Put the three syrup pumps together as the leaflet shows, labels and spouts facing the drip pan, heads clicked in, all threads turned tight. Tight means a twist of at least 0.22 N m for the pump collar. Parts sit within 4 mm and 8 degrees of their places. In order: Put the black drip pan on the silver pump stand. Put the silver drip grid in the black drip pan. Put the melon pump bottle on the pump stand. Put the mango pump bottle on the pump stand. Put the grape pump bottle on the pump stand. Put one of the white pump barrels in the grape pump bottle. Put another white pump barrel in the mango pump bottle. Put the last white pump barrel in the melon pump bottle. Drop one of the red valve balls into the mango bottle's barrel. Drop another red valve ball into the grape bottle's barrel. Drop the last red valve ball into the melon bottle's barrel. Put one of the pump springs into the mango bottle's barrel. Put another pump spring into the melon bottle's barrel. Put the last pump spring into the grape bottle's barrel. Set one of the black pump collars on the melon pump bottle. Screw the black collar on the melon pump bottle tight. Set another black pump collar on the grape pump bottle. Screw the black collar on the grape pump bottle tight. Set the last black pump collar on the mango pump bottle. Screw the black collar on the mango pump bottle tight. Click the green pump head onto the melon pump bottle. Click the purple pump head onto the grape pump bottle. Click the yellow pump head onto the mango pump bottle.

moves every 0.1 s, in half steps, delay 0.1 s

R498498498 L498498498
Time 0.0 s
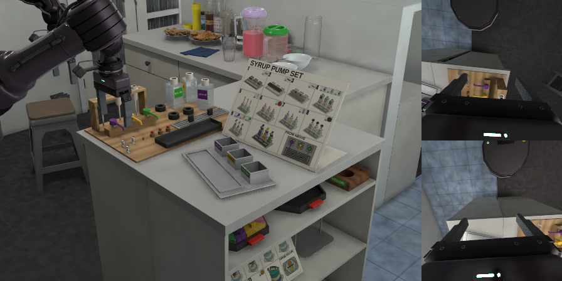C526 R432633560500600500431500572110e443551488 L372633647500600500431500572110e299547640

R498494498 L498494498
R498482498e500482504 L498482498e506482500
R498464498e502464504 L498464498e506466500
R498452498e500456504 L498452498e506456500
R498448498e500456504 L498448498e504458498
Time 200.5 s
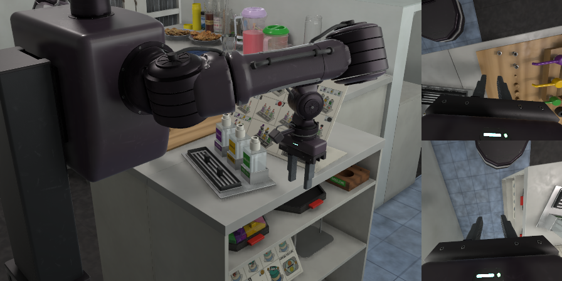C526 R553660519500600500436500577040e559558452 L431671637500600500455500589024e385567589

L423514536
L448508523
L470504513
L484500506
hold
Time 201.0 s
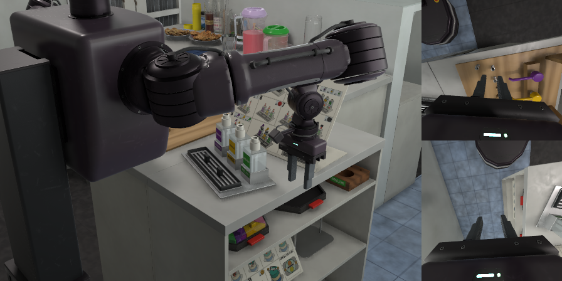C526 R553660519500600500436500577040e559558452 L418674643500600500454500589024e382569588

hold
L500498496
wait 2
L498508496500500500506
L498522496
L496540498500498500500
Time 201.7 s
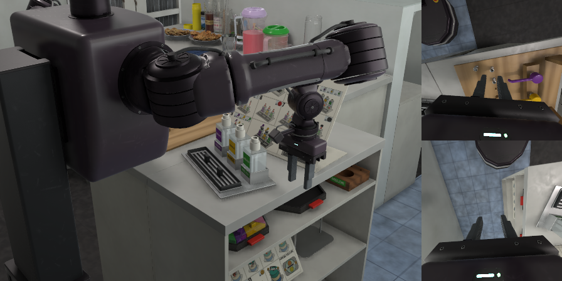C526 R553659519500600500436500577040e559558452 L417676643500600500454500589027e383569588

L496554498
L498554496
L500544496
L500526498
L500510498
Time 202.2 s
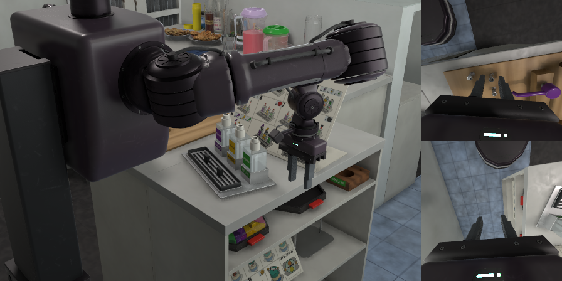C526 R553660519500600500436500577040e559558452 L417689643500600500454500589030e388575590

L500502498
L500500496
hold
hold
hold
L498498498500500500470
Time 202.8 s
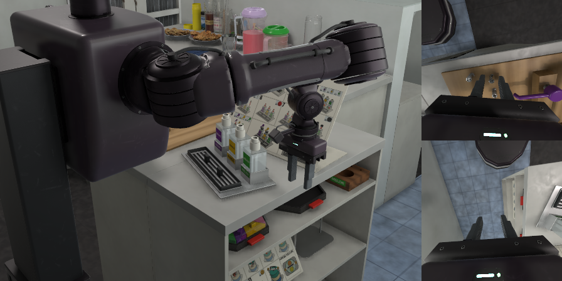C526 R553659519500600500436500577040e559558452 L417690643500600500454500589030e388575590

hold
L500498496
hold
hold
hold
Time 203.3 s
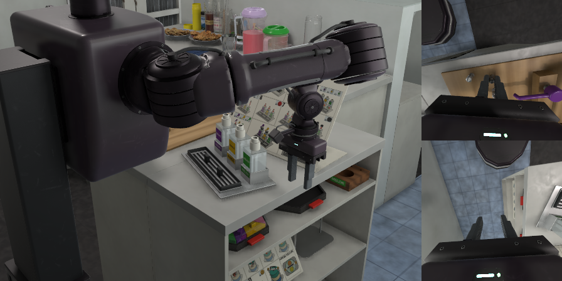C526 R553659519500600500436500577040e559558452 L417690643500600500454500589012e389575590

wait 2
L498496494
L498496490
L496492484
L492486476
L491476472
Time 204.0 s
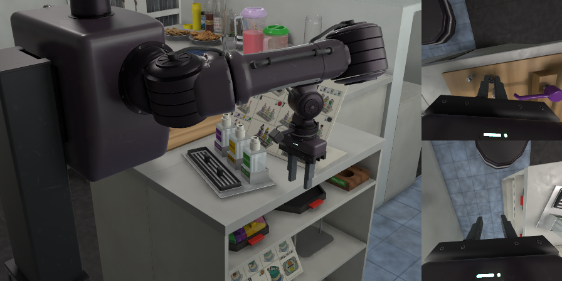C526 R553660519500600500436500577040e559558452 L417690642500600500454500589012e385574589

L492466476
L494460482
L500454494
L504454496
L512456494
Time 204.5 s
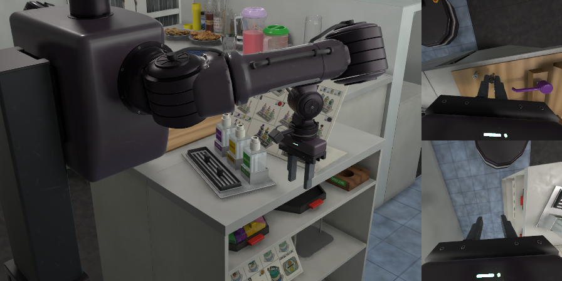C526 R553659519500600500436500577040e559558452 L415680638500600500454500589012e378570586

L524460492
L538466487
L552472483500502500500
L562476481
L566480479e538488519
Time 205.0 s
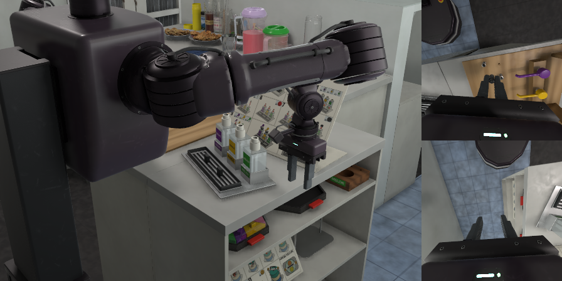C526 R553659519500600500436500577040e559558452 L425671636500600500454500589012e380569587

L568480479
L568478479
L566480479
L566480479500502500500
L566480479
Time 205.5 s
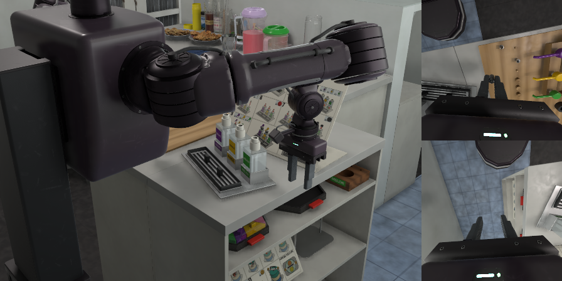C526 R553660519500600500436500577040e559558452 L444666631500600500454500589012e390567590

L566478479
L566480479
L568480479
L566480479e560490507
L566478479
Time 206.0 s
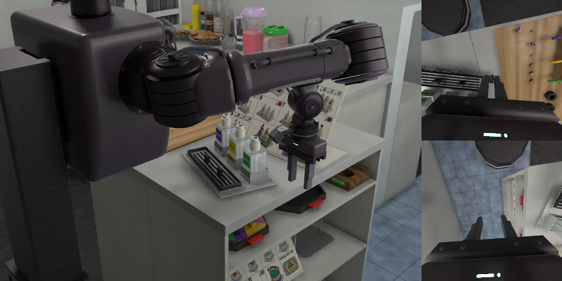C526 R553660519500600500436500577040e559558452 L462661626500600500455500589012e403565593

L566478481500502500500
L568478479
L566480479
L566480479e564484495
L566478479e568478491
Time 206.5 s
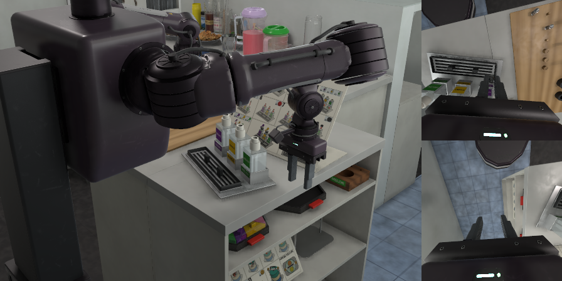C526 R553659519500600500436500577040e559558452 L481656621500600499456501590012e418562593

L566476481502502498500e566486489
L566480479e570494485
L566482479
L566480479
L566480479e577490472
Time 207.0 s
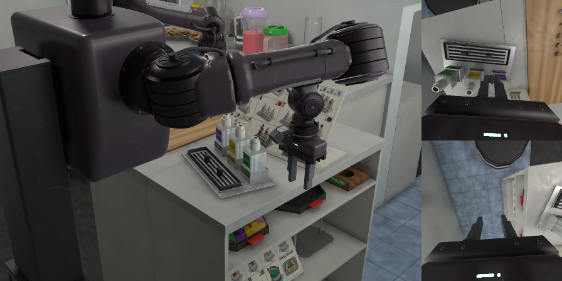C526 R553660519500600500436500577040e559558452 L500651616500600500457500590012e435560589

L566484479500502500500e585492464
L562486481e581504462
L554494481e569510463
L542498485
L526498491
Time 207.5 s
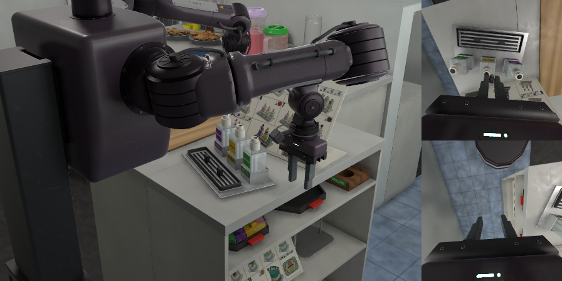C526 R553660519500600500436500577040e559558452 L517648611500600500457500590012e452559581

L512498494
L502498496
hold
hold
hold
hold
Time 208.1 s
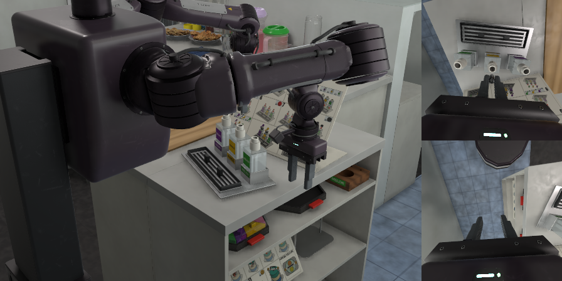C526 R553660519500600500436500577040e559558452 L520648610500600500457500590012e454559579

L492498498
hold
hold
hold
hold
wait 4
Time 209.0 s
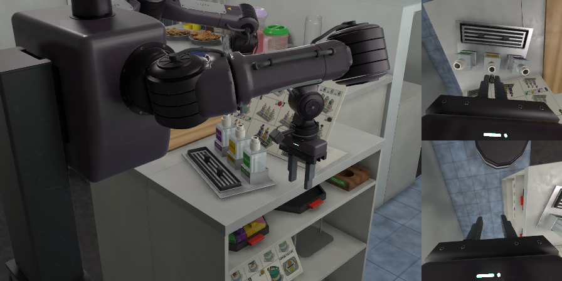C526 R553660519500600500436500577040e559558452 L520648610500600500457500590012e453559579

hold
L494504496500500502500
L492510496500500504500
L490518496498500504500
L488522494498500504500
L490522494
L494518496500500502500
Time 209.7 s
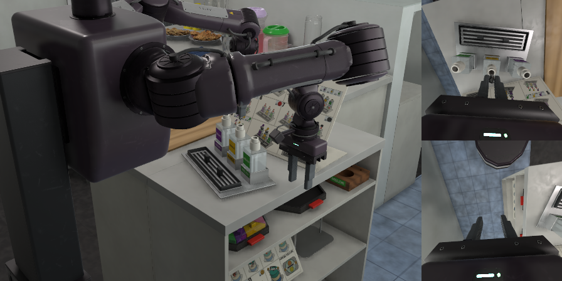C526 R553660519500600500436500577040e559558452 L518652610497600499458500591012e456562578

L494514498
L494514496
L496510496
L496506498
hold
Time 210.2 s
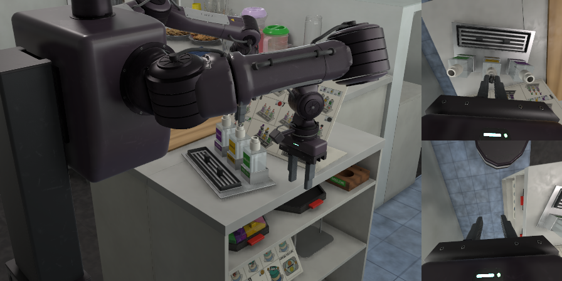C526 R553660519500600500436500577040e559558452 L518656610496600499458500591012e457564578

hold
L496498496
hold
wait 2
L496502496
L496506496
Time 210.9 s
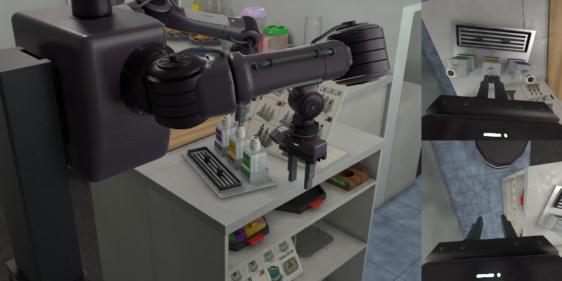C526 R553660519500600500436500577040e559558452 L518656610496600499458500591012e457565578

L496510496
L494510498
L494508498
L496504498
hold
